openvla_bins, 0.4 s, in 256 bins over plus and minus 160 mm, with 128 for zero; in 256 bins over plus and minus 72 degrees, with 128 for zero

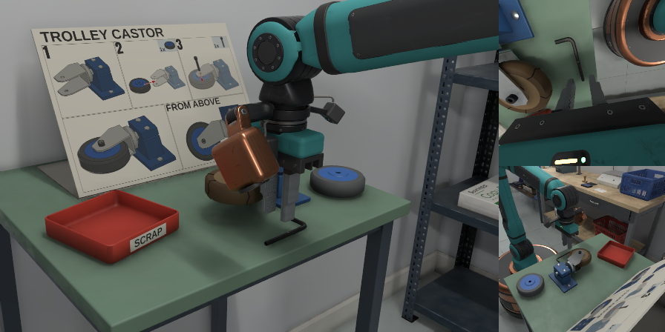R 41 60 757, -4 94 33, 68 27 -68, 26. Camera 1216, 4 -94 -34

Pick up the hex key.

127 150 136 129 128 128 61
